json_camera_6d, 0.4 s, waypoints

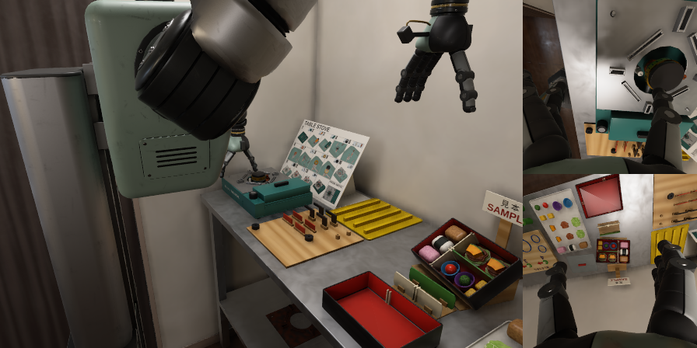R 338 -147 661, 2 94 34, -34 -31 89, 126, tips 0 -75 145, 23 74 147, 0 74 147, -23 74 147. L -91 -13 1361, 1 94 35, 88 -17 44, 126, tips 0 74 145, 23 -102 129, 0 -73 147, -23 -103 129. Base. Camera 1432, -3 -94 -34
{"right": {"position": [0.338, -0.147, 0.661], "rotation": [-0.941, 0.136, -0.309, -0.337, -0.314, 0.888], "gripper": 0.126, "thumb": [0.000, -0.075, 0.145], "index": [0.023, 0.074, 0.147], "middle": [0.000, 0.074, 0.147], "ring": [-0.023, 0.074, 0.147]}, "left": {"position": [-0.091, -0.013, 1.361], "rotation": [-0.472, -0.307, 0.826, 0.881, -0.172, 0.440], "gripper": 0.126, "thumb": [0.000, 0.074, 0.145], "index": [0.023, -0.102, 0.129], "middle": [0.000, -0.073, 0.147], "ring": [-0.023, -0.103, 0.129]}, "base": [0.000, 0.000, 0.000]}

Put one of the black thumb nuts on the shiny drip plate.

{"right": {"position": [0.337, -0.147, 0.660], "rotation": [-0.941, 0.136, -0.309, -0.337, -0.313, 0.888], "gripper": 0.126, "thumb": [0.000, -0.075, 0.145], "index": [0.023, 0.074, 0.147], "middle": [0.000, 0.074, 0.147], "ring": [-0.023, 0.074, 0.147]}, "left": {"position": [-0.074, -0.005, 1.307], "rotation": [-0.472, -0.304, 0.827, 0.881, -0.156, 0.446], "gripper": 0.101, "thumb": [0.000, 0.060, 0.145], "index": [0.023, -0.103, 0.129], "middle": [0.000, -0.056, 0.146], "ring": [-0.023, -0.102, 0.129]}, "base": [0.000, 0.000, 0.000]}
